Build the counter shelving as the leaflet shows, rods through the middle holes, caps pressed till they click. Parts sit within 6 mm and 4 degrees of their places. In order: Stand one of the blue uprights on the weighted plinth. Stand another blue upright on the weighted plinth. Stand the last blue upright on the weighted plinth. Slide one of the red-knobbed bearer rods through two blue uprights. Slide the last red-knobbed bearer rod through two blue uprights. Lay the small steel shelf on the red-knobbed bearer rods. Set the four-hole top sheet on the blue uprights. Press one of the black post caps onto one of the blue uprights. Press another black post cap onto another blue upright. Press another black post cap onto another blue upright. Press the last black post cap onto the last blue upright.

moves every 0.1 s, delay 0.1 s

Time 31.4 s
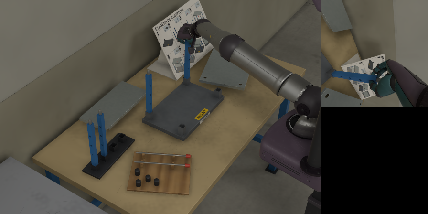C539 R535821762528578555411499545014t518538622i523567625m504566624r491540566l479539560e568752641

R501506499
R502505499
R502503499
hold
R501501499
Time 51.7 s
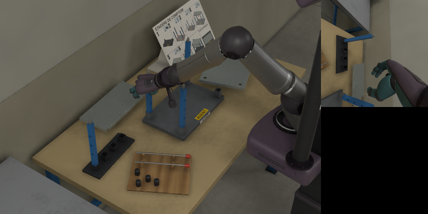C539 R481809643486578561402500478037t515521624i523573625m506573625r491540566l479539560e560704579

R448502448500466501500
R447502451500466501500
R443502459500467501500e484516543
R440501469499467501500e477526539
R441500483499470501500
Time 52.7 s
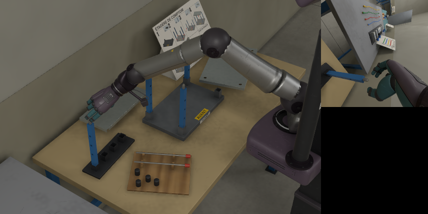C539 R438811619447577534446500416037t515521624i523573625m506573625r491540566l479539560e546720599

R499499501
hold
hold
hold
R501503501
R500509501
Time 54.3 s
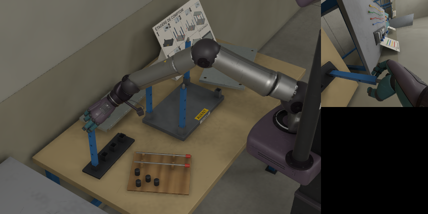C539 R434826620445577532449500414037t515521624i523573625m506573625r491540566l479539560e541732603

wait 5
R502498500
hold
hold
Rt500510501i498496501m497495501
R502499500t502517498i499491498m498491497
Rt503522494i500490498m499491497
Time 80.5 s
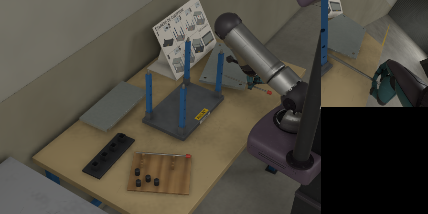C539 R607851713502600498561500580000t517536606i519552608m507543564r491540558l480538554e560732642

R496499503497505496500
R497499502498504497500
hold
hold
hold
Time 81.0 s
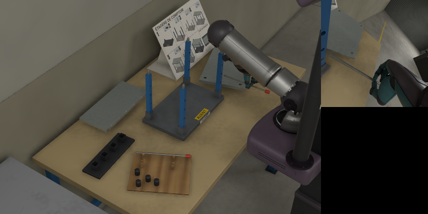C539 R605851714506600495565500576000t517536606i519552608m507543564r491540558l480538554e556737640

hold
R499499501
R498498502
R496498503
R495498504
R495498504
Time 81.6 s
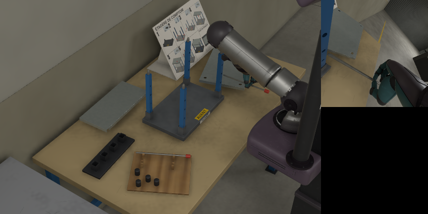C539 R604851715506600494565500576000t517536606i519552608m507543564r491540558l480538554e555737640

R495499504
R495499503
R495499503
R495499503
R496499503
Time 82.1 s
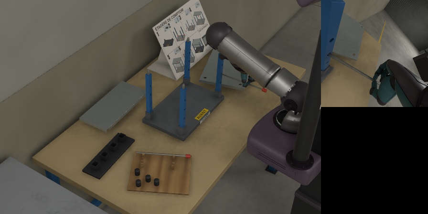C539 R602851717506600494565500576000t517536606i519552608m507543564r491540558l480538554e555738639

R496499503
hold
R498499501
hold
hold
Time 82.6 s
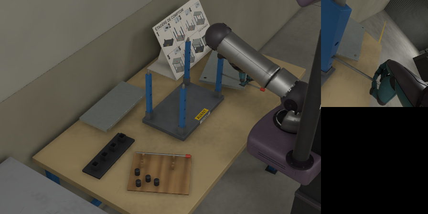C539 R600851718506600494565500576000t517536606i519552608m507543564r491540558l480538554e554739639

hold
R498499502
R494499504
R487500509
R481500513
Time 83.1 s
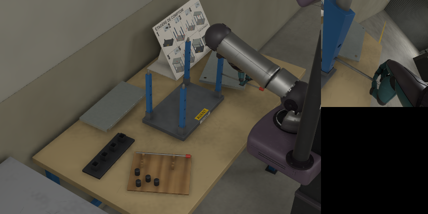C539 R598851719506600494565500576000t517536606i519552608m507543564r491540558l480538554e554740639

R477500516
R474500517
R473500518
R473500519
R473499519
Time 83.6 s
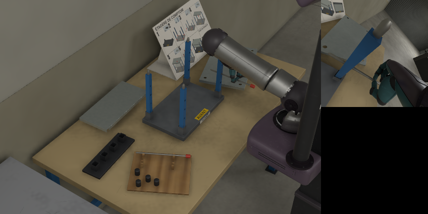C539 R589851726506600494565500576000t517536606i519552608m507543564r491540558l480538554e552744639

R475499517
R480499513
R486500510
R492500506
hold
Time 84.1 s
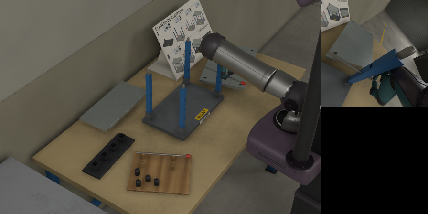C539 R580851732507600494565500576000t517536606i519552608m507543564r491540558l480538554e551749639

hold
hold
hold
Rt500503499i500497499l499500500
Rt501500500i500499500l500500501
Rt500498500i500502500l501500500
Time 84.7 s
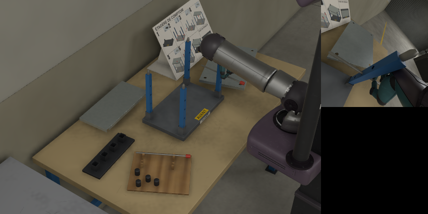C539 R579851732506600494565500576000t517536606i519552608m507543564r491540558l479538554e551750640

Rt500496499i500504499l501500500
Rt499490500i498513499m500500502r500500502l500500501
Rt500488501i498516499m500500506r500500504l500500502
Rt500493502i498512500m500500506l500501504
Rt500498500m500500506r499500502
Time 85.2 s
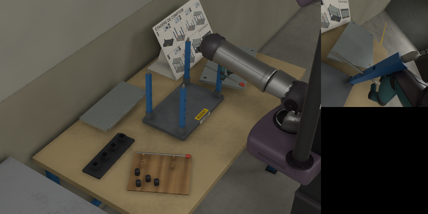C539 R579851732506600494565500576016t517524607i517567607m507543569r491540561l479538556e551750640

Rm500500504r499500502l500501503
Rt500500499r500500502
Rr500500502
Rm500500501r500500502
R501498499r500500502
R502496498
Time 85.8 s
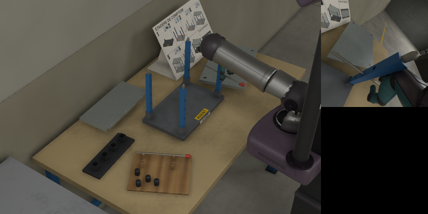C539 R579851732506600494565500576018t517524606i517570608m507543574r490540565l479539559e551750640

R504492497501500500500r500500501
R506488496501500501500
R510486493503499504500
R515487490505498507500
R520491486509497512500
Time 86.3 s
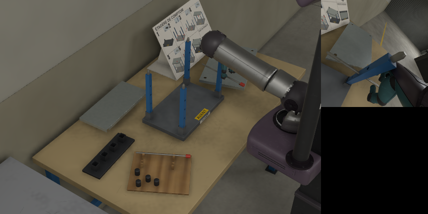C539 R581848731504600496565500576018t517524606i517570608m507543574r490540566l479539559e551746638

R524496483511497516500
R527500481514496519500
R529502479515496520500
R527502480516496519500e574457537
R524501482515496518500e577468536
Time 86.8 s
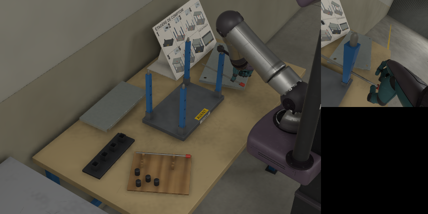C539 R592847724479597515560501580018t517524606i517570608m507543574r490540566l479539559e570725647

R518500485512496516500e567481530
R513499489509497513500e552490522
R507499493506498509500e534497515
R504499496
hold
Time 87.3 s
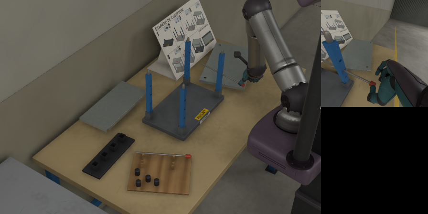C539 R596847720463589525557500582018t517524606i517570608m507543574r490540566l479539559e589720655

hold
hold
hold
R500502499
R500506499
R499511500
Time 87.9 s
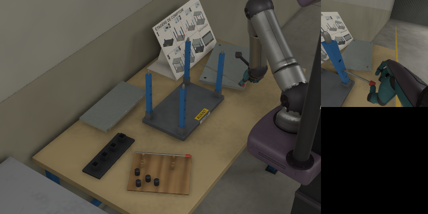C539 R596848720462589525557501582018t517524606i517570608m507543574r490540566l479539559e590720656

R499515500
R499516500
R500516500
R501513500
R501509499
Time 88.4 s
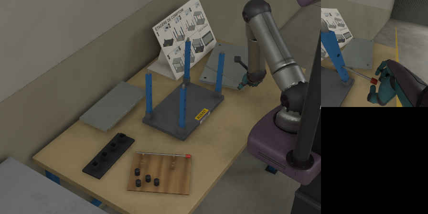C539 R596854720462589525557501582018t517524606i517570608m507543574r490540566l479539559e589725658

R501505499
R500502499
hold
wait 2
Rt501505500i501495500
hold
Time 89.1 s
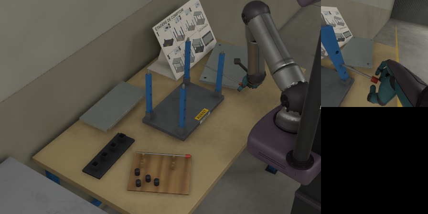C539 R596856720462589525557501582018t517524606i517570608m507543574r490540566l479539559e589727660

Ri501495500
Ri500495500
Rt500501500i500495500
Rt500502500i501495500
Rt500503500i501495500
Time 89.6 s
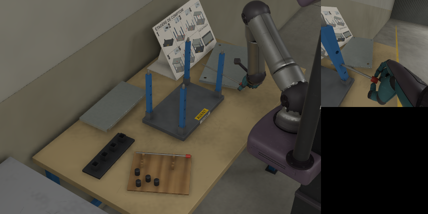C539 R596856720463589525557501582008t518529606i518561608m507543574r490540566l479539559e589727660

Rt500504500i501495500
Rt500499500i500499500
Rt500501498i500498498m500500499r500500499
Rt500504497i500496497m500500497r500500497l500500498
Rt501506497i501495497l501500497
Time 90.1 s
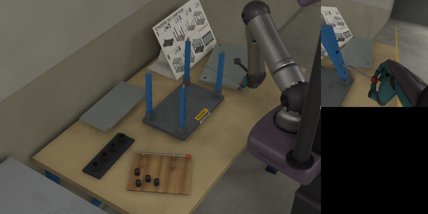C539 R596856720463589525557501582004t518532606i518558607m507543573r490540565l479539559e589727660

Rm500500497r500500497
Rt500505499i501494498m500500497r500500497l501501497
Ri501493497m500500497r500500497
Rm500500497r500500497l500500498
Rm500500497r500500497l500500498
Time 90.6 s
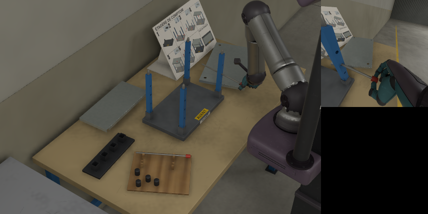C539 R596856720463589525557501582003t518533606i518559608m507543568r490540560l479540555e589727660

hold
Rm500500497r500501498l500501498
Rl501499501
Rl501499501
hold
Rl501499501
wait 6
R499496500
R496493502
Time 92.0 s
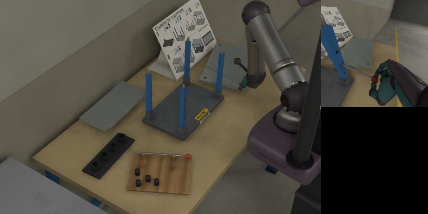C539 R596856720462589525557501582003t518533606i518558608m507543564r491541557l480538554e589727660

R492490504
R489489506
R486491509
R483494511
R481497512
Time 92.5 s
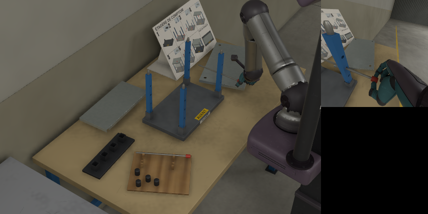C539 R592852723463589525557501582003t518533606i518558608m507543564r491541557l480538554e587725658

R481499512
R484499510
R488499508
R493499505
R496500502
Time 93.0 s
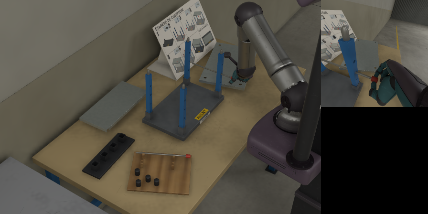C539 R585852728462589525557501582003t518533606i518558608m507543564r491541557l480538554e581727656

hold
hold
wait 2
R500499500
R499499501
R497499502
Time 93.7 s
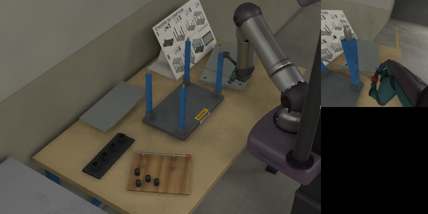C539 R584852728463589525557501582003t518533606i518558608m507543564r491541557l480538554e581727656

R495500503
R494500503
R494499503
R494499503
R494499504
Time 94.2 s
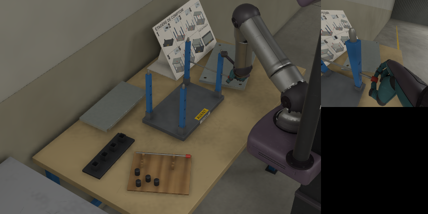C539 R582852729463589525557501582003t518533606i518558608m507543564r491541557l480538554e579728655

R494499504
R495499504
R495499503
R496499503
hold
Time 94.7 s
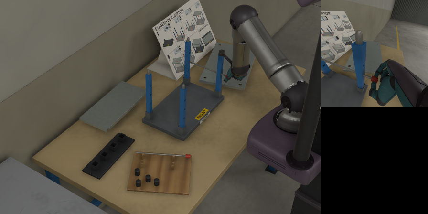C539 R580852731463589525557501582003t518533606i518558608m507543564r491541557l480538554e577729655

hold
hold
R500500500
R498500501
R495500503
R492500505
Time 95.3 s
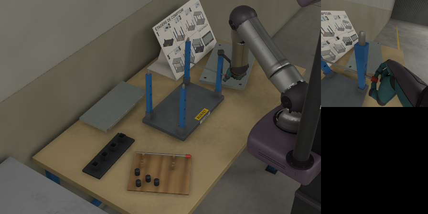C539 R579852732463589525557501582003t518533606i518558608m507543564r491541557l480538554e577730654

R489499507
R489499507
R490499506
hold
hold
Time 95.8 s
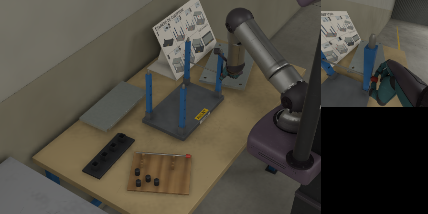C539 R574852735463589525557501582003t518533606i518558608m507543564r491541557l480538554e573732653

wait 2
Rt500502499i501496498l500500501
R501499499t501500500i500499500l500500501
Rt500498500i500502500l501500500
R501498499t500495501i500504499l500500499
R502498499t499491500i499509499m500500503r500500502l500500501
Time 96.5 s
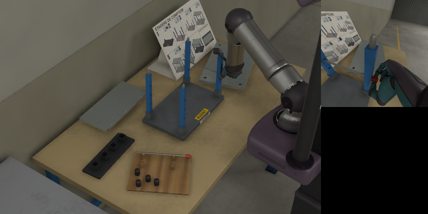C539 R574852735463589525557501582005t518532607i518560608m507543564r491541557l480538554e573731653

R502497499i499509500m500500506r500500504l500500503
R503496498t500498499i499505500m500500506r500499503
R504493497t500501500m500500506r499500502
R507487495r499500502l500500501
R511481492m499500503l500500501
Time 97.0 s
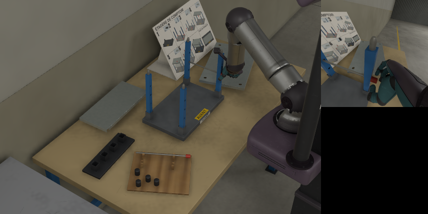C539 R575851734463589525557501582016t517525606i517569607m507543572r490541561l479538557e574729653

R514476490r500500502l500500501
R516474489r500500502l500501501
R514477490r500500502
R511482492r500500502l500501501
R507489495r500500502
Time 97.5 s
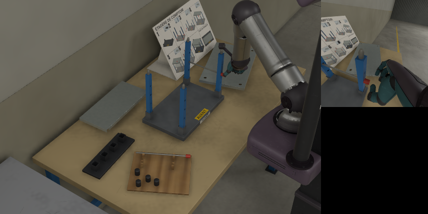C539 R580842731463589526557500582016t517525607i517569607m506543574r490541564l478539558e579721650

hold
hold
hold
B500501500
B499509500
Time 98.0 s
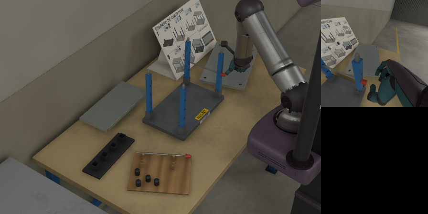C539 R582840730463589525557501582016t517526607i517569607m506543574r490541566l478539559e580719649

B498523500
B498539500
B497549500
B496553500
B497550500
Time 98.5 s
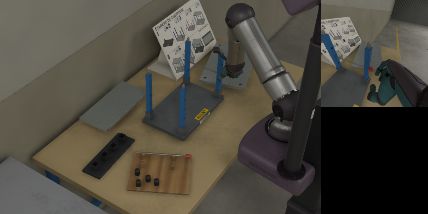C539 R570840716463589525557501582016t517526607i517569607m506543574r490541566l478539559e571718638

B498541500
B498527500
B499511500
hold
hold
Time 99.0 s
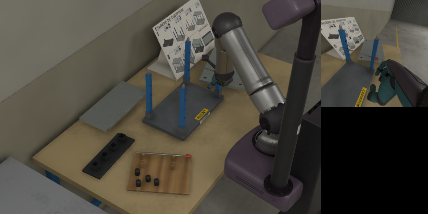C539 R560840704463589526557500582016t517526607i517569607m506543574r490541566l478539559e559719624

hold
hold
hold
hold
hold
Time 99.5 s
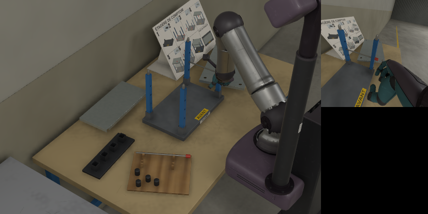C539 R560840704463589526557501582016t517526607i517569607m506543574r490541566l478539559e559719624

R499502494500499499500t500502500i500499500
R496504487499498498500t500503499i500497499
R491509475499496496500t500502500i500497501
R487513464498494495500t500503499i500497499m500500499r500500499
R483519452497492493500t500501500i500499500m500501500r500499500
R480522444497490491500t500502499i500497499r500500499
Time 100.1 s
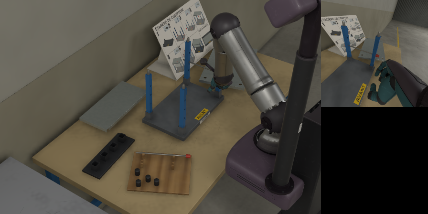C539 R558842698465591523554500584011t517528606i517566608m506543574r490541566l478539559e555719621

R478524438497489490500t500498500i500500501r500500501
R476525436497489490500t500499501
R474525438496489490500t500499501
R471526440496489490500
R466526444496489490500
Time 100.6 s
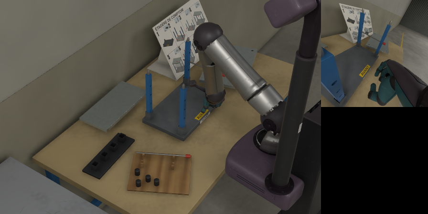C539 R548853671475596513540497592012t517528607i518566608m506544574r490540566l478539559e537724607

R460526449496489490500
R454525453496489490500
R450525456496489491500
R447526457496489491500
R447526458497489491500
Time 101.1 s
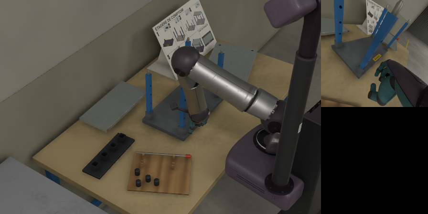C539 R532863653486599506526498596012t517528607i518566608m506544574r490540566l478539559e522733588

R449524461497490491500
R455520466497491492500
R465515474498493494500
R476511482498495496500
R487506490
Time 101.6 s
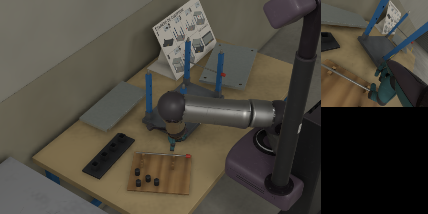C539 R512873637498600500512500599012t517528607i518566608m506544574r490540566l478539559e512755551

hold
hold
hold
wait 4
R502499501
hold
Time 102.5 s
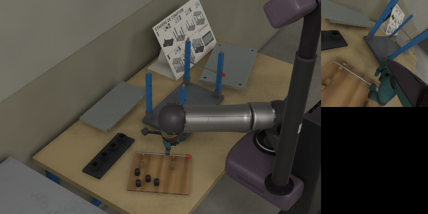C539 R510874635500600499511501599012t517528607i518566608m506544574r490540566l478539559e512757549

hold
hold
R502503500
R502508500
R502515500501499500500
R502519501
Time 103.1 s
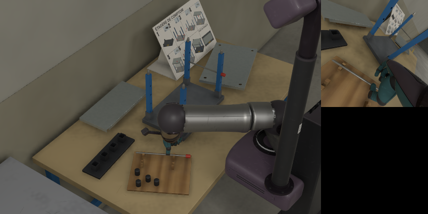C539 R510875636500600499511501599012t517528607i518566608m506544574r490540566l478539559e512758549

R502520500
R502519500
R502515500
R501511500
hold
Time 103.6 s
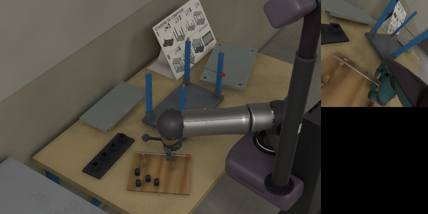C539 R510883636500600500510500600012t517528607i518566608m506544574r490540566l478539559e511765550

hold
hold
hold
Rt500505500i500495500
hold
Ri500494500
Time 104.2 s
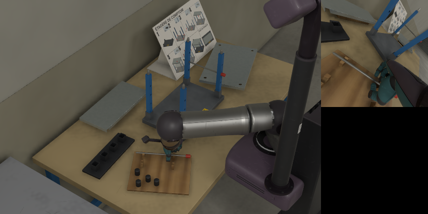C539 R510884636500600500510500600006t517532607i518563608m506544574r490540566l478539559e511766550

Ri501494500
Rt500501500i501494500
Rt500502500i501494500
Rt500503499i500494499
Rt500503500i500495499
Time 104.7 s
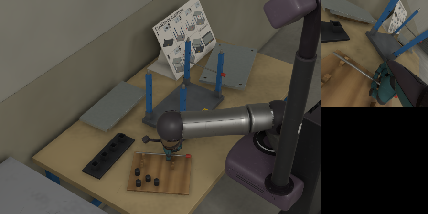C539 R510884636500600500510500600000t517535607i519555609m506544574r490540566l478539559e511766550

Rt500499500i500498499
Rt501501498i501497497m500500499r500500498l501500499
Rt501504497i501495496m500500497r500500497l501500497
Rt501506497i501495497r500500497
Ri501494498m500500497r500500497l501500497
